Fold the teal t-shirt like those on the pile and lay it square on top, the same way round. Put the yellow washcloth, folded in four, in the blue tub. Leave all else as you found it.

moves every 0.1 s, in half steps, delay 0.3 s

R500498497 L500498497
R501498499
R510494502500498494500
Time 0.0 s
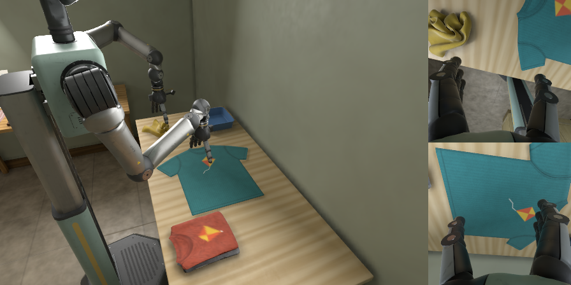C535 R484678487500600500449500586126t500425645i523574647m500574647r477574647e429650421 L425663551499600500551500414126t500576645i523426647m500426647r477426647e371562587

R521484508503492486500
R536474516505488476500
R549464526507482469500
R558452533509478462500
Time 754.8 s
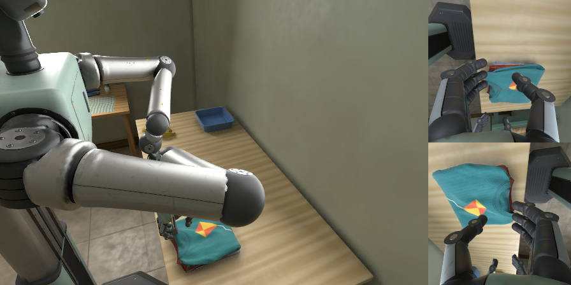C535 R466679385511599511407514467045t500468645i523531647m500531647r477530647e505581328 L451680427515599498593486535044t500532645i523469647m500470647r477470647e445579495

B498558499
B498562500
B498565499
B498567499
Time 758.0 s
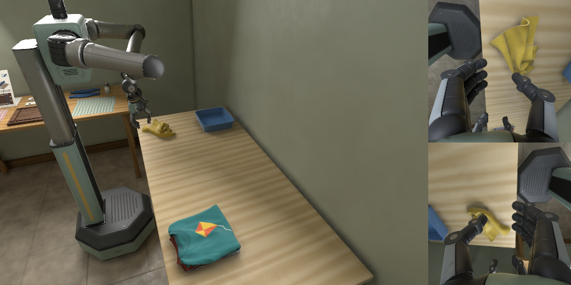C535 R396679558512599511406514469045t500468645i523531647m500531647r477530647e434581500 L381680601516599498593486533044t500532645i523469647m500470647r477470647e376579669

hold
R496498501
hold
hold
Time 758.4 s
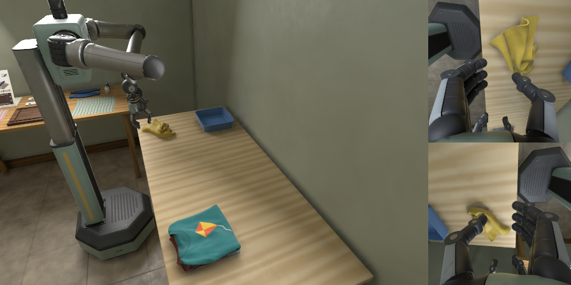C535 R396679558511599511406514469045t500468645i523531647m500531647r477530647e434581500 L381680600515599498593486533044t500532645i523469647m500470647r477470647e377579668

hold
hold
R492502515501506501500i500499500m500499500 L508502520503514500500i500501500
R486506532500514503500t500501500r500499500 L517506539504530499500t500499500m500501500
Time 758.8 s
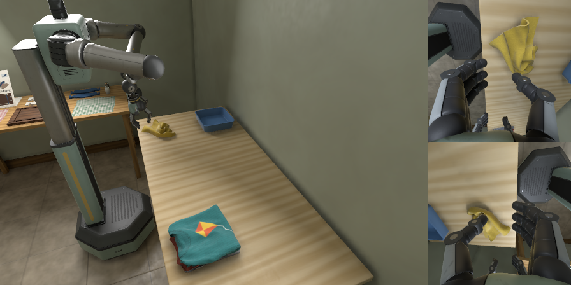C535 R396679558511599511406514469045t500468645i523531647m500531647r477530647e434581500 L381680601515599498593486533044t500532645i523469647m500470647r477470647e376579668

R483508540500518503500 L519508547504536499500
R481508542501518504500 L519508547504536502500r500501500
R483508538503516503500i500499500 L519508545504536502500
R485510533503516503500t500501500m500499500 L520508539506536500500i500501500
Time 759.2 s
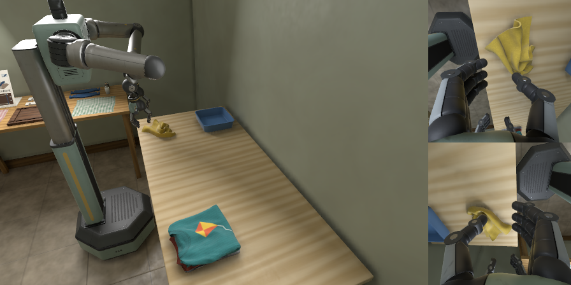C535 R394681563511599510404513477044t500468645i523530647m500530647r477530647e434583507 L384681607515599498598485516044t500532645i523470647m500470647r477470647e371577675

R486510532501516504500r500499500 L520510536506536500500t500499500m500501500
R486510535501516504500 L517510533506536500500r500501500
R486512535503516503500t500501500i500499500m500499500r500499500e489510538 L517512533504536499500t500499500i500501500m500501500
R486512535501516501500e491500544 L517512530504536499500t500499500i500502500m500501500
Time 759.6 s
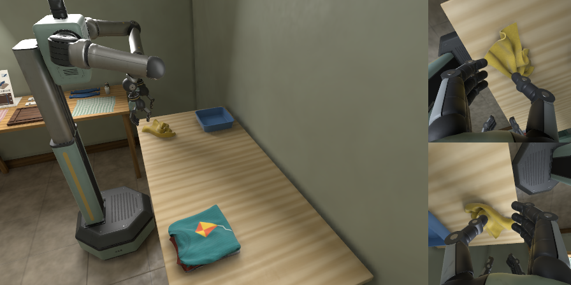C535 R391683572509599510401510489043t500469645i523529647m500529647r477530647e432586515 L389683616513599497598487489043t500531645i523470647m500470647r477471647e365575681

R487512533500516503500t500501500i500499500m500499500r500499500e491502538 L516512526506536500500t500499500m500501500
R486512532501516504500e490510528 L515512522506536500500t500499500m500501500r500501500
R486514532501516504500t500501500i500499500m500499500r500499500 L515514516504532502500t500499500m500501500
R487514531500516503500 L516514515503528503500t500499500m500501500r500501500
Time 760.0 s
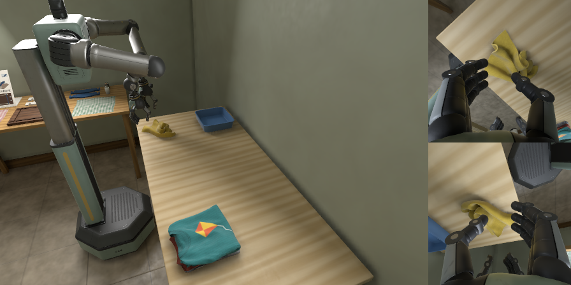C535 R388686580508599510400508501041t500470645i523529647m500529647r477529647e430587524 L393686623512599497592487462041t500530645i523472647m500471647r477471647e362574683

R487514531500514503500t500501500i500499500m500499500r500499500 L515514516501528504500t500499500m500501500
R487516531500512503500 L515514516501528504500t500499500i500501500m500501500r500501500
R489518532500514503500t500501500i500499500m500499500r500499500 L514516515501528504500t500499500
R487518531500514503500 L514518512501528504500t500499500m500501500r500501500e500520497
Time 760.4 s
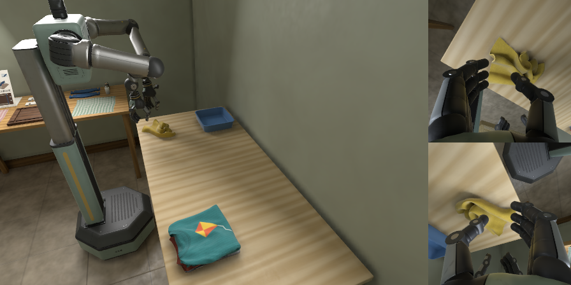C535 R386689587507599509401505513040t500470645i523528647m500528647r477528647e427591531 L396689627509599496581490442039t500529645i523472647m500472647r477472647e362574683

R489518529501514501500t500502500i500499500m500499500r500499500 L512520510500528506500t500499500e500522497
R489518529501514501500t500501500 L511520512500528506500t500499500i500501500m500501500r500501500e509510492
R489520529500514503500t500501500i500499500m500499500r500499500 L512518510501528504500t500499500e515506486
R490522528500514503500t500501500i500499500m500498500r500498500 L511520509501528504500t500499500m500501500r500501500e510516488
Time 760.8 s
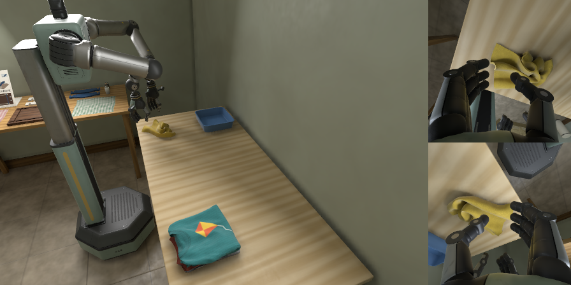C535 R384694594505600508403504523038t500471645i523527647m500527647r477527647e424595536 L399694630505600495567493426037t500529645i523473647m500473647r477473647e363576683

R489522529500514503500i500499500 L510522505501528504500t500499500e512518486
R490522528500512503500t500502500i500499500 L508522506501528504500t500499500i500501500m500501500r500501500e516510485
R490522528500512503500t500501500i500499500 L507522505501528504500e513516485
R491520525500514503500 L507520505500526503500e508524488
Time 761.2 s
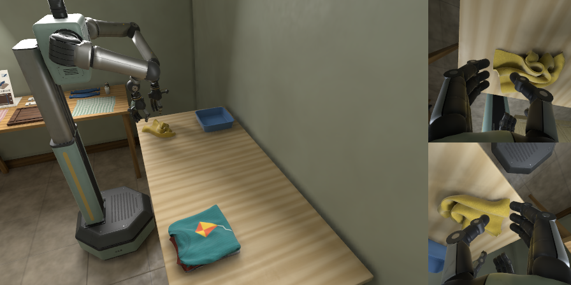C535 R382699601504600507406502533035t500472645i523526647m500525647r477525647e419599542 L402699633500600494550495414036t500528645i523474647m500474647r477474647e365579680

R494512514 L503512500501516501500e502518493
hold
hold
L499498499
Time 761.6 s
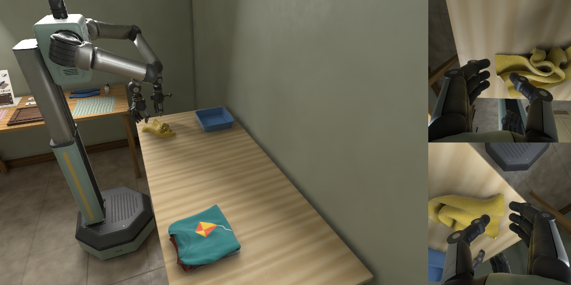C535 R380703606503600506409500541034t500473645i523525647m500525647r477525647e415602546 L404703634496600495534496406035t500527645i523475647m500475647r477475647e367582678

hold
hold
hold
R501498499
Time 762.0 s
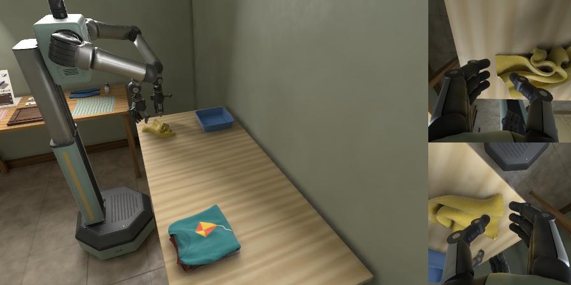C535 R380703606503600506409500541034t500473645i523525647m500525647r477525647e415602546 L404703634496600495534497406035t500527645i523475647m500475647r477475647e367582678

hold
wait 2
R500518497 L499516496
R500534497t500501500i500499500 L497534494t500499500r500501500
R500540497 L495540494
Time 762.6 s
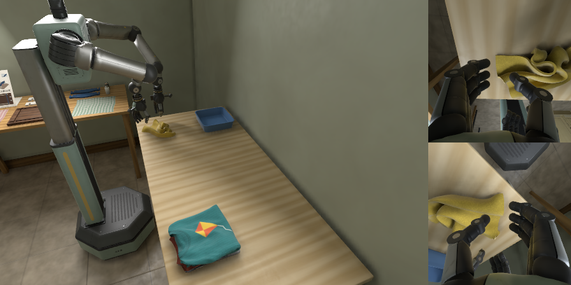C535 R380703606503600506409500541034t500473645i523525647m500525647r477525647e416602545 L404703634496600495534497406035t500527645i523475647m500475647r477475647e367582678

R499536499 L496536496
R499530499 L497530497
R499524496 L497524497
R499522496 L497522497
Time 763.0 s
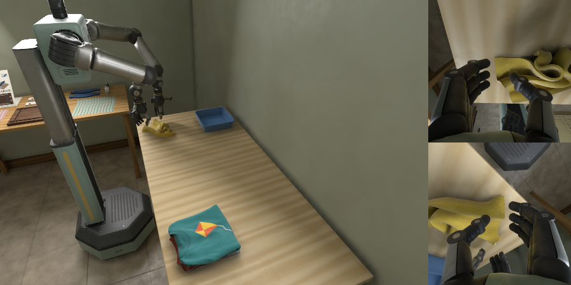C535 R381710606503600506409500541033t500474645i523524647m500525647r477525647e413606545 L403710633496600495534497406034t500527645i523475647m500475647r477475647e368588675

R500518497 L500518497
R499516499 L500514497
R499514499 L499514499
R497510497 L497510497
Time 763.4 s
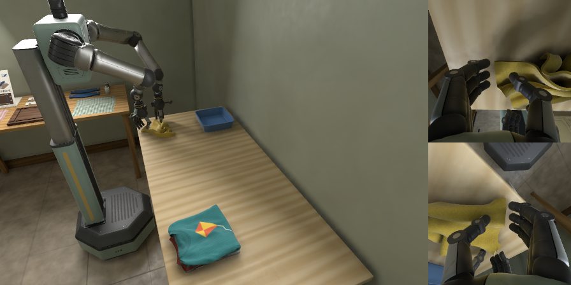C535 R381716606503600506409500541033t500474645i523524647m500525647r477525647e412609545 L403716633496600495534497406034t500526645i523475647m500475647r477475647e368591674

R497506497 L497506497
L499502499
R499500499
hold
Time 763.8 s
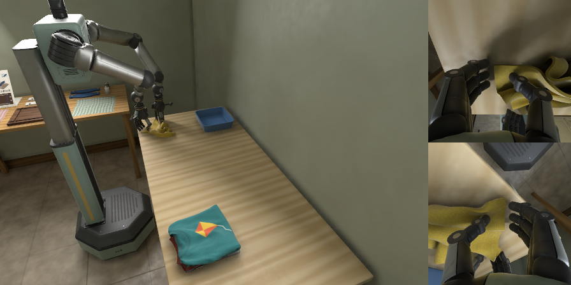C535 R381719606503600506409500541033t500474645i523524647m500525647r477525647e411610545 L403719633496600495534497406034t500526645i523475647m500475647r477475647e368593673

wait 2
R500502497 L499502499i500501500
R500506497 L499504499
R499508499
R499508499 L500504497499500501500
hold
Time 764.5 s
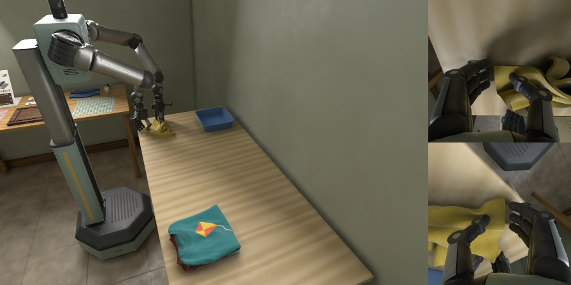C535 R381719606503600506409500541033t500474645i523524647m500525647r477525647e410611545 L403719633497600495534497406034t500526645i523475647m500475647r477475647e368593673

R500504497
hold
hold
Rt500501500m500499500r500499500 Lt500499500r500501500
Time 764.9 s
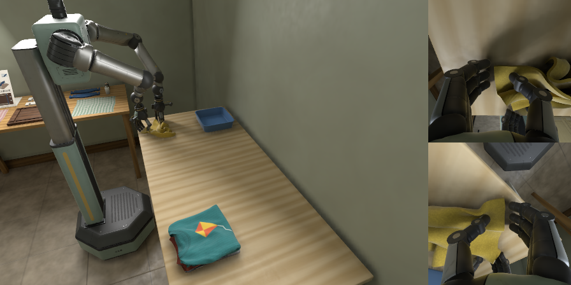C535 R381719606503600506409500541033t500474645i523524646m500525647r477525647e410611546 L403719633496600495535497406034t500526645i523475646m500475647r477475647e368593672

Rt500505499i500498500m500497499r500497499 L499502496t500496499i500502499m500502499r500503499
Rt500508498i500496499m500495499r500496499 Lt500492498i500504499m500504499r500505499
Rt500512496i500494498m500493498r500494498 Lt500488496i500506498m500506498r500506498
R500502497t500512497i500493499m500494499r500494499 L499500499t500488497i500506499m500506499r500506499
Rt500509497i500494499m500495499r500495499 Lt500491497i500505499m500506499r500505499
R497502497t500506499m500496500r500496500 L497500497t500494499i500504500r500504500
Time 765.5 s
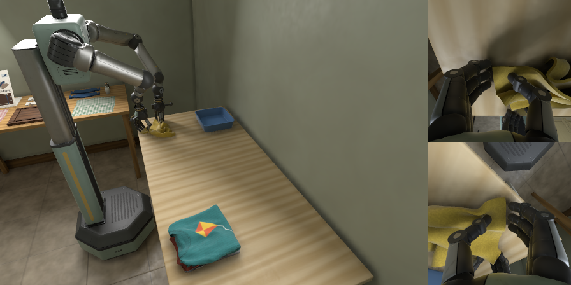C535 R381720606503600506409500541023t500480643i523521645m500521646r477521646e410611546 L403719633496600495535496406025t500521643i523478645m500478646r477480646e368593672

Rt500502500i500498500 L497500497t500498500
Rt500499502i500499501m500499501r500499501 L497502497t500501502i500501501m500501501r500501501
R500502497t500497502i500500501r500500501 Lt500503502m500500501
R500504497t500497502 Lt500504502
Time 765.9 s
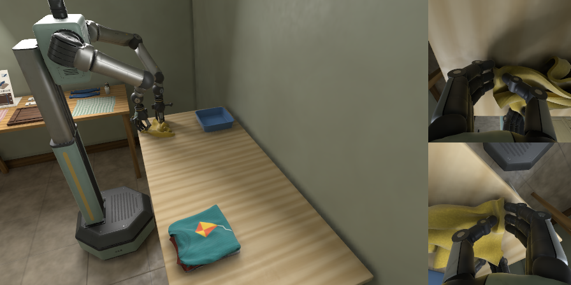C535 R381720606503600506409500541010t500488641i523516645m500516645r477516645e410611546 L403720633496600494534496406011t500512641i523484645m500483645r477485645e368593672

Rt500497502i500501501 Li500499501
Rt500496502m500501500 Lr500499500
Rt500495502i500502501m500502500r500501500 Lt500505502i500498502m500499501r500498501
R502504496501502499500
Rt500494503i500502502r500501501 Lt500505502r500498501
Rt500495502i500504501 Li500498501r500501500
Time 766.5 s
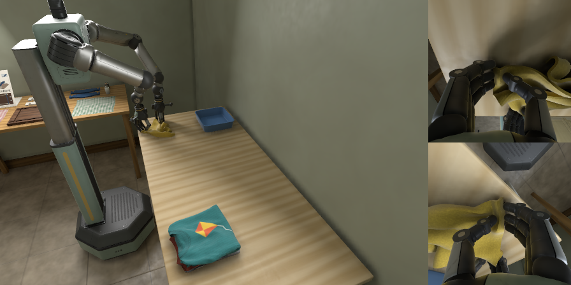C535 R380720607503600506409500541012t500486643i523515645m500516646r477516646e410611546 L403719633496600495534496406014t500515643i523484645m500483646r477484646e368593672

R500504497500500500500t500500501i500501501m500498500r500498500 Lt500498500i500501500m500502500r500503499
Rt500506498i500499500m500495499r500495498 Lt500493498i500503499m500504499r500505498
R500502497t500509497i500496499m500494498r500494497 L497502497t500490497i500504499m500506498r500506498
Rm500494498r500495498 Lt500491497i500505499r500506498
Rt500506498r500496499 Lt500493498m500505499
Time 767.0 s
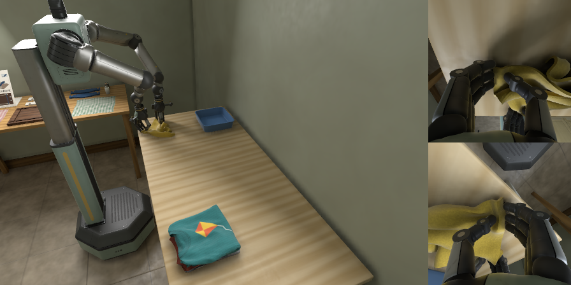C535 R380720607503600506409500541012t500486643i523515645m500516646r477516646e410611545 L403719633497600495534496406014t500515643i523485646m500484646r477486646e368593672

R500502497t500504499i500497500m500496499 L499502499i500503499r500504499
Rr500498500 Lt500496499i500503500m500505499
R500502497t500504499i500498500m500495499r500498500 Lt500496499
R500504497 Lr500502500
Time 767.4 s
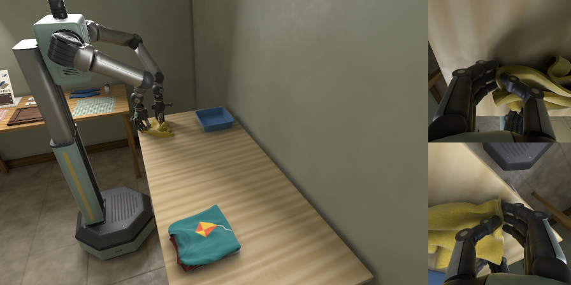C535 R381720607503600507409500541003t500493641i523512644m500513645r477510644e410611545 L403720633496600494534496406003t500508641i523489644m500487645r477491644e368593672

Ri500498500
Rr500499500 L499504499t500497499m500505499
Rt500504499m500494499r500499500 Lt500495499i500502500m500506499r500502500
L499502499
Ri500499500r500499500 Lt500495498r500502499
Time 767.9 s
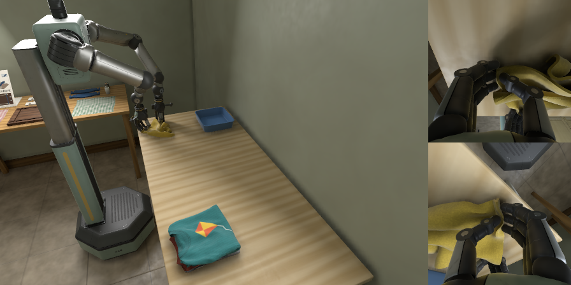C535 R380720607503600507409500541002t500493641i523510644m500513645r477509644e410611545 L403720633496600494534496406003t500508642i523491645m500487646r477492645e368593672

Rt500505498r500498500 Lt500494497i500502499m500507498r500503499
Ri500498500m500493498
hold
R500502497 Lt500494498
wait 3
R502492496500498500500 L497492497501496499500
R500482494501496499500 L497482497500492497500m500508498
R502474493503496500500 L497474497500490497500
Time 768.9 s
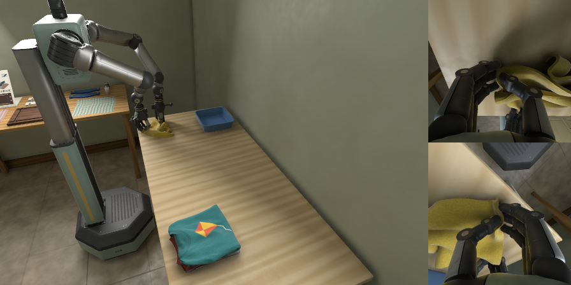C535 R380720607503600507409500541002t500493641i523508644m500513646r477507645e410611545 L403719633496600494534496406003t500507642i523493644m500487646r477494645e368593672

R500470492503496500500t500506498 L497470497500490497500t500494497i500502500r500503500
R502470490 L497470494502490496500
R502468490500496500500i500499500r500499500 L496468493500490497500t500493497
R508466488500492497500m500492498 L497466494499484496500
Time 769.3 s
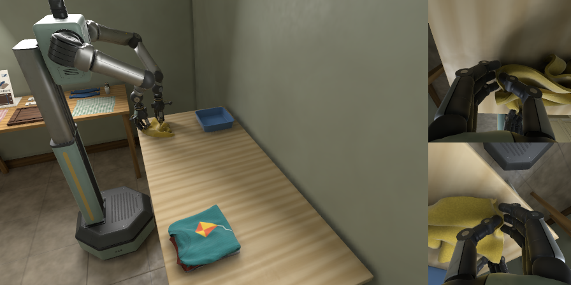C535 R381716606503600508408499539002t500493642i523507644m500513646r477507644e413609543 L403716633498600495540496408003t500507642i523493644m500487647r477494645e367591675

R509466483500488494500r500498500 L499464493499478496500m500509498r500502499
R514462476500488494500t500506498i500499500 L496462490499474496500
R517460471500488494500 L495460488499474496500i500502500m500509497r500502499
R523458463500486494500t500507497m500491497 L496458487500474494500t500492497r500502499
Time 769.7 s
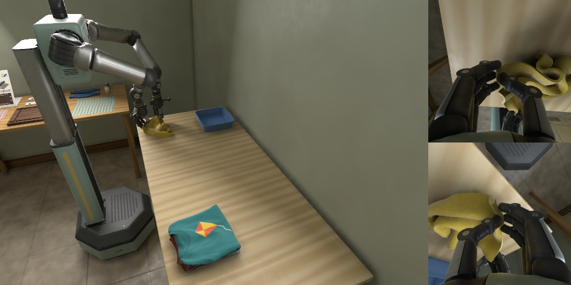C535 R382709604504600508406501535002t500494642i523507644m500513647r477506645e417605541 L402709632502600494549494413003t500507643i523494645m500487647r477495645e364588679

R523456460500486494500i500498500 L496456484500474494500m500509497
R527456456500488494500m500490497r500499500 L498454483499474496500
R529456457500488494500e531460463 L496454481499474496500t500492496m500510497r500502499
R530454456500488494500t500507497e530456462 L496454481499474496500i500502499r500503499
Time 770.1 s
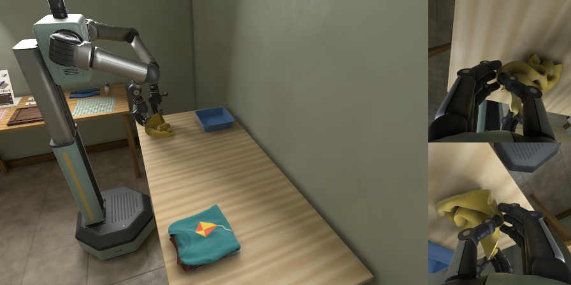C535 R387700597507599509403505525001t500494642i523506644m500513647r477505645e423598536 L402700630506600495565492424002t500507643i523495645m500487647r477496645e361585683

R529454454500488494500r500498499e529456457 L496454481500474497500
R529454454500486494500 L496452481500474497500
R529454457500486494500m500489497 L496454481499474496500t500492496
R527454461500488494500 L498454483499474496500
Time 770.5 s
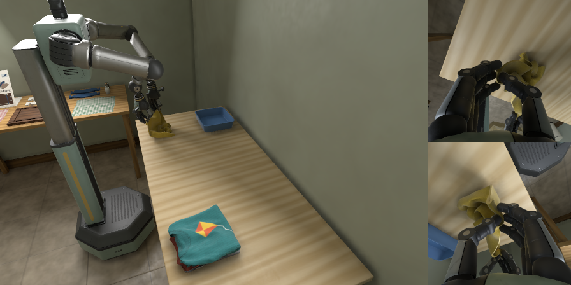C535 R393691588510599511402509516001t500494642i523505644m500513647r477505645e429589527 L402691627511599496578489438002t500507643i523495645m500487648r477497644e360581684

R524454467500488494500t500508497 L496454484499474496500
R520456471499488493500i500499500 L495456486497474494500
R519456474499488493500m500489496 L495456486497474494500e506478500
R518456475499488493500r500499500e509446481 L495456486497474494500
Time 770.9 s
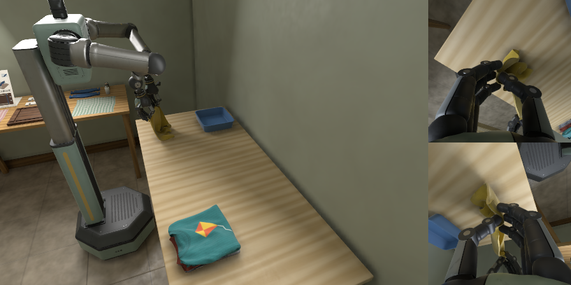C535 R399681580513598512401512507001t500494643i523505644m500513648r477504644e433581518 L401681624514599498588486455002t500507643i523496645m500487648r477497644e360578685

R519456474499488493500t500508496i500499500e508432485 L495456486496476493500
R518458475499488493500m500488496r500498500e505442482 L496456487495476494500
R518458478499488493500 L495458488495474494500
R519456480499488493500t500509496 L496456487496474493500
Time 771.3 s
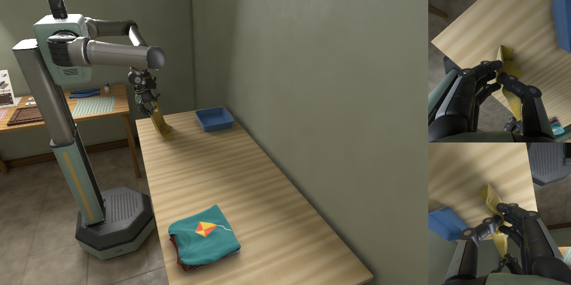C535 R404671574517598513402518497001t500495643i523504645m500513648r477503644e435569513 L401671621520598499594481473002t500507643i523496644m500487648r477497644e361574685

R519456480499488493500i500499500 L495456486496474493500e514462492
R519456480499490493500 L495456486497474494500e523448487
R516456479498490491500i500498499e497448479 L495456486496476496500e520444484
R518456481498488491500e492438480 L496456487495474494500e516440485
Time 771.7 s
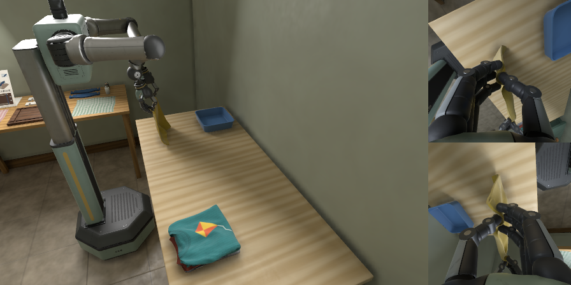C535 R409662570521597515403523488001t500495643i523504645m500513648r477503645e435561507 L400662619525597500597475492002t500507643i523496644m500487648r477497644e362568684

R516458482499488493500e491450473 L493458490495474494500e512440481
R518452487500488492500m500487495r500498499e491458467 L496452490496474493500e515436475
R516456485499488493500e493468466 L493456487497474494500e515448475
R516456485499488493500 L495456488497474494500e512446475
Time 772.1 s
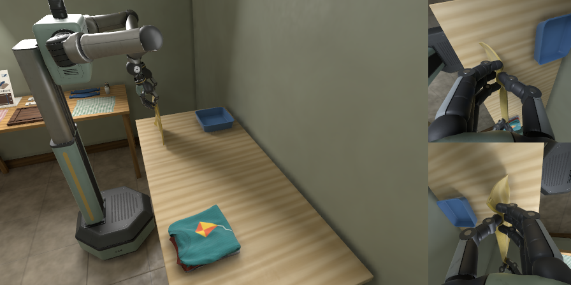C535 R413653566525595516406528480001t500495643i523503644m500513648r477503645e434549502 L400653616529596502595471512002t500507643i523496644m500487648r477497644e366555680

R515460486499490493500 L496460490496476496500e507442475
R509476492499494496500 L495476494497486497500e502462485
L496490498
R499498499
